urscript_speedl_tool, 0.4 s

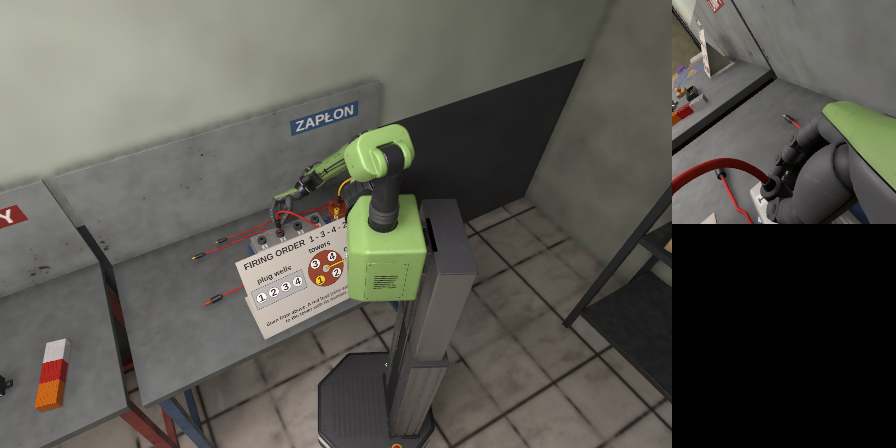R -231 1190 1083, -20 51 -84, -95 10 29, 14, tips 14 31 124, 24 60 126, 7 61 125, -10 43 56. Base. Camera 1348, -1 75 67, 100 1 0

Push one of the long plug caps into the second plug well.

speedl(in_tool([-0.022, 0.001, 0.010, -0.11, 0.04, 0.04]), a=5)
rq_move(254)
set_thumb([0.001, 0.004, -0.003])
set_index([-0.001, -0.002, -0.001])
set_middle([0.000, -0.002, -0.001])
set_ring([0.000, 0.000, 0.000])
set_base([0.000, 0.000, 0.000])
